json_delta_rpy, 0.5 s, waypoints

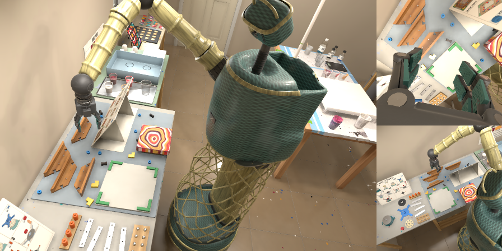R 757 -150 1160, -1 0 -100, -100 -4 1, 72. Base. Camera 761 792 2067, -35 -64 -68, -93 34 16

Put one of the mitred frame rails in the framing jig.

{"arm": {"position": {"x": 18.8, "y": -25.0, "z": -39.9}, "rotation": {"roll": -0.1, "pitch": -0.4, "yaw": -4.2}}, "base": {"forward": 0.1, "left": 0.0, "turn_left": 0.0}}
